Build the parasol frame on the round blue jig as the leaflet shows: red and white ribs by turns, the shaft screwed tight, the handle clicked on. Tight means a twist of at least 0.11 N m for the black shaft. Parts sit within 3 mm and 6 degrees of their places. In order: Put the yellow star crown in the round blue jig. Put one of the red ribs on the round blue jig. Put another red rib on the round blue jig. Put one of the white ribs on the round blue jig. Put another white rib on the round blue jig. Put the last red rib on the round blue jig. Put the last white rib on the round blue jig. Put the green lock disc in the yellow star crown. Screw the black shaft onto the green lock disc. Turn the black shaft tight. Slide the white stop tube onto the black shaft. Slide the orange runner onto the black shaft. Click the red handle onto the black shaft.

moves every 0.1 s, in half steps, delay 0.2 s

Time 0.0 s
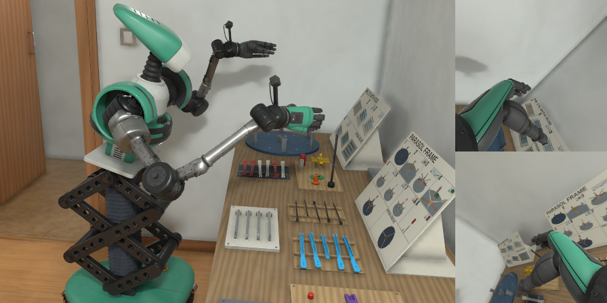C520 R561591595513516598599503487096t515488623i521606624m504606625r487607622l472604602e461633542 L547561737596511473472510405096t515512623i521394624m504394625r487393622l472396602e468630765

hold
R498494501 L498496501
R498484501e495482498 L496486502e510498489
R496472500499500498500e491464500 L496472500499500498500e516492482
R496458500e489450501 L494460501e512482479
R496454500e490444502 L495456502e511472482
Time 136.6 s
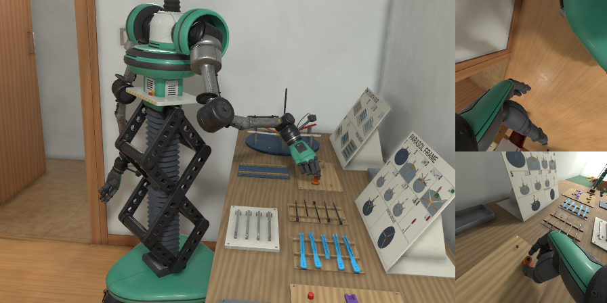C520 R588662639541590513527502404012t515528624i515567626m507543574r490540566l478539559e495601606 L363741743441552439500424435096t515512623i521394624m504394625r487393622l472396602e392613742

hold
hold
R500500500t500503500i501495500
Rt500504500
Ri501494500
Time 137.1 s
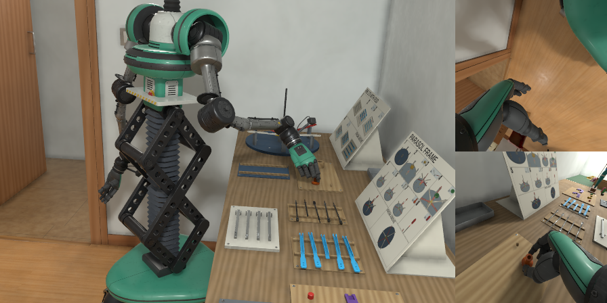C520 R588664639541590513527502404012t515528624i515567626m507543574r490540566l478539559e495601606 L363741743441552439500424435096t515512623i521394624m504394625r487393622l472396602e391613742

Rt500503500i500494500
R500498500t500503500i500495500
R503492501t500501501i500498500
R507474506500496500500t500505499i501494498m500500499
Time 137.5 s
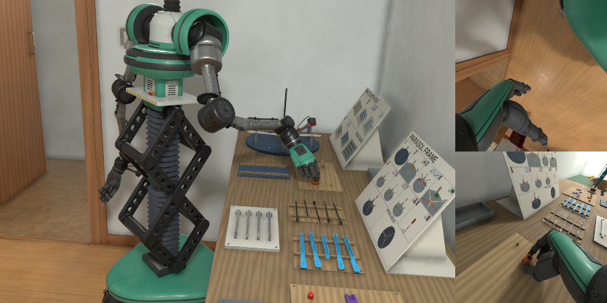C520 R588664639541590513527502404006t515531624i516561626m507543574r490540566l478539559e495601606 L363741743441552439500424435096t515512623i521394624m504394625r487393622l472396602e391613742

R513450514500492500500t501512496i502487495m500500497r500500497l501501498
R521426532500484500500t502517493i503483493
R530408550500476500500i503485494m500500497r500500497l501500497e536478488
R531404567500470500500t502518494i503484494m500500497r500500497l501500498e546476490
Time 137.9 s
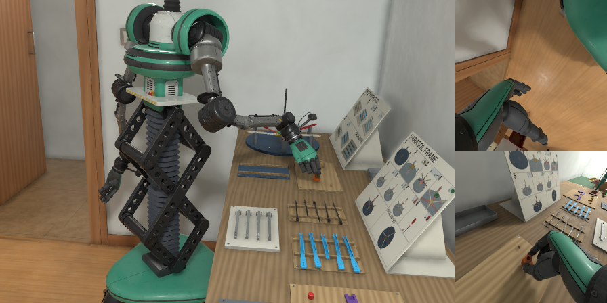C520 R589658640541590514530502404004t515532625i516558625m507543573r490540565l479539559e496600605 L363741743441552439500424435096t515512623i521394624m504394625r487393622l472396602e391613742

R529406577500464500500t502517495m500500497l500500498e549478497
R523410584501460502500m500500497r500500497l500500498e547480503
R517414591500456500500e550480508
R512422598500454500500m500500497r500501497l500501498e552482513
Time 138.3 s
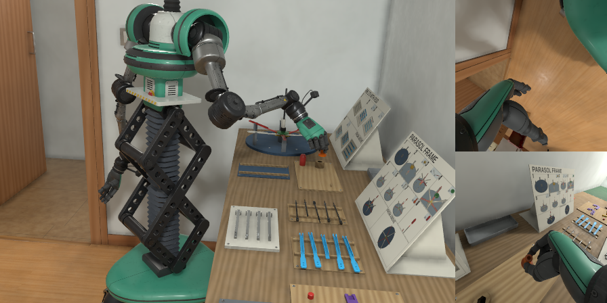C520 R595638654537590522549501413002t515533624i517558625m507544569r490540561l479540556e505595603 L363741743441552439500424435096t515512623i521394624m504394625r487393622l472396602e391613742

R510430603500452500500e553484520
R507434607502450499500m500500497r500501498l500501498e551486525
R502438609502450499500e552488531
R496444612501448502500m500501498r500501498l500501498
